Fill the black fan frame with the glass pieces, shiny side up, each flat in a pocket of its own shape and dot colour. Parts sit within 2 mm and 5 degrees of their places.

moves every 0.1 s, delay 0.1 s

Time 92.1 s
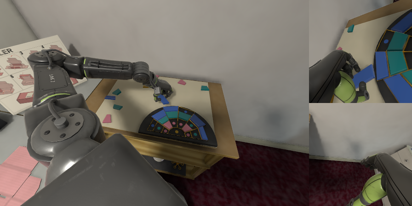C550 R625574283499600499569501572096t515488623i521606624m504606625r487607622l472604602e623566202 L514620357500600500416500446014t517474607i517434608m507455563r490458556l478459551e417557332 E544549

L547498480500473499500e559508530
L546498480500473499500e566506527
L540499482501476499500
L532501485501480500500
L523504489500486500500
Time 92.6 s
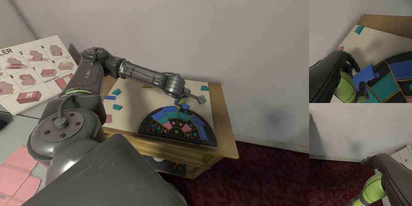C550 R625574283499600499569501572096t515488623i521606624m504606625r487607622l472604602e623566202 L537620348501600501448501414014t517474607i517434608m507455563r490458556l478459551e447561346 E544549

L514509493500491500500
L506509497
L501504499500499500500
hold
hold
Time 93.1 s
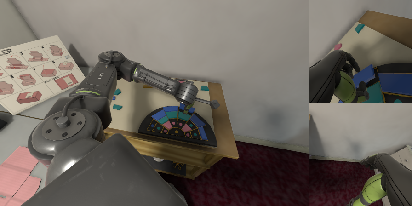C550 R625574283499600499569501572096t515488623i521606624m504606625r487607622l472604602e623566202 L543624345500600501459501409014t517474607i517434608m507455563r490458556l478459551e460565348 E544549

hold
hold
L499499500
hold
hold
L499499499
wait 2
L499503498
L499507497500499501500
L499508498
